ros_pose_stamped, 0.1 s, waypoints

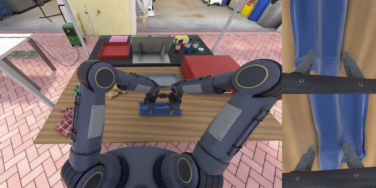R 424 -210 48, 0 0 -100, 100 0 0, 56. L 424 -65 49, 0 0 -100, -100 0 0, 56. Base. Head 0 52. Camera 48 -1 693, 62 0 -78, 0 -100 0
right_pose: {position: {x: 0.4241, y: -0.2099, z: 0.0481}, orientation: {x: 0.708, y: 0.706, z: -0.001, w: 0.002}}
right_gripper: {position: 0.0561}
left_pose: {position: {x: 0.4245, y: -0.0651, z: 0.0491}, orientation: {x: 0.706, y: -0.708, z: 0.001, w: 0.002}}
left_gripper: {position: 0.0559}
base: {forward: 0.0000, left: 0.0000, turn_left: 0.000}
head: {pan: -0.001, tilt: 0.900}

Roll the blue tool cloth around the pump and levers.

right_pose: {position: {x: 0.4243, y: -0.2098, z: 0.0447}, orientation: {x: 0.705, y: 0.709, z: -0.001, w: 0.000}}
left_pose: {position: {x: 0.4245, y: -0.0649, z: 0.0457}, orientation: {x: 0.708, y: -0.706, z: 0.001, w: 0.004}}
base: {forward: 0.0001, left: 0.0002, turn_left: 0.000}
head: {pan: 0.005, tilt: 0.898}
